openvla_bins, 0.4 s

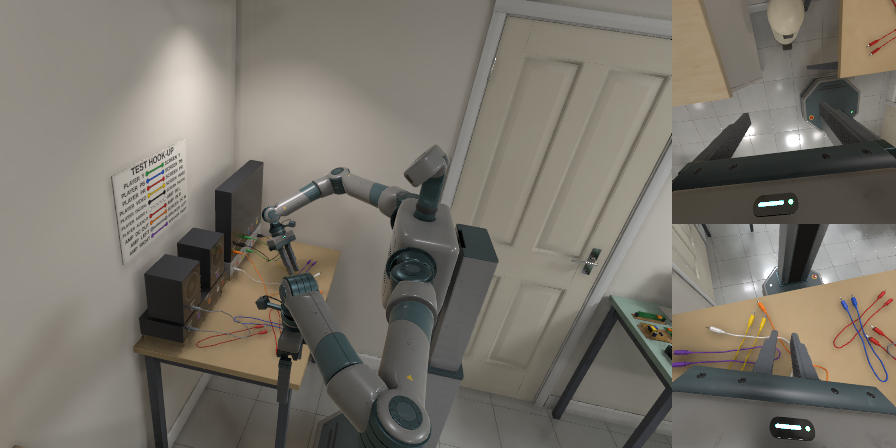R -184 200 1760, 35 93 14, -53 32 -78, 24. L -113 372 1003, -13 88 46, 16 -44 88, 128. Base. Camera 1918, 13 -88 -46

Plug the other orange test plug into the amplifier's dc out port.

158 149 129 140 40 83 48 128 128 128 128 128 128 255 128 128 128
